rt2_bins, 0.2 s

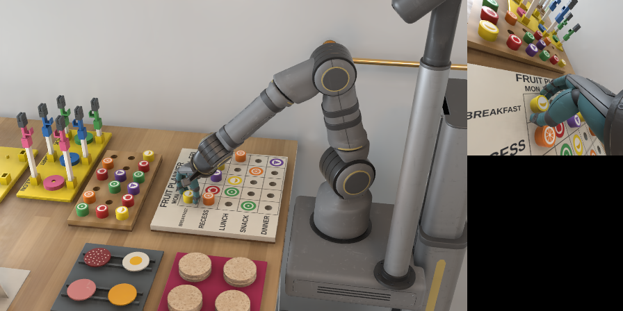R 437 -14 40, 0 0 -100, 70 -71 0, 40, tips 13 13 104, 21 65 105, 6 66 105. Base. Camera 122 1179 984, 14 -82 -56, -99 -16 -1

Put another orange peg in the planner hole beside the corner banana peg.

0 131 126 142 128 128 128 127 128 128 128 128 128 128 128 128 128 128 128 128
